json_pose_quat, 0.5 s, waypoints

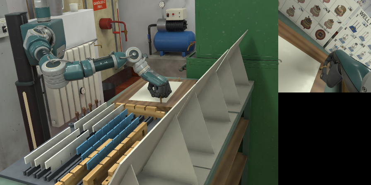R 652 -340 43, 4 -1 -100, 96 -27 4, 0, tips 18 36 106, 19 55 108, 6 44 64, -10 42 58, -22 41 52. Base. Camera 723 -1660 551, -12 93 -34, 99 10 -7
{"arm": {"position": [0.652, -0.340, 0.043], "rotation": [0.016, 0.797, 0.603, 0.016], "gripper": 0.000, "thumb": [0.018, 0.036, 0.106], "index": [0.019, 0.055, 0.108], "middle": [0.006, 0.044, 0.064], "ring": [-0.010, 0.042, 0.058], "little": [-0.022, 0.041, 0.052]}, "base": [0.000, 0.000, 0.000]}

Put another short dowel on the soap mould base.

{"arm": {"position": [0.651, -0.340, 0.038], "rotation": [0.013, 0.798, 0.602, 0.013], "thumb": [0.018, 0.039, 0.104], "index": [0.020, 0.051, 0.106], "middle": [0.006, 0.045, 0.065], "ring": [-0.010, 0.041, 0.058], "little": [-0.021, 0.041, 0.052]}}
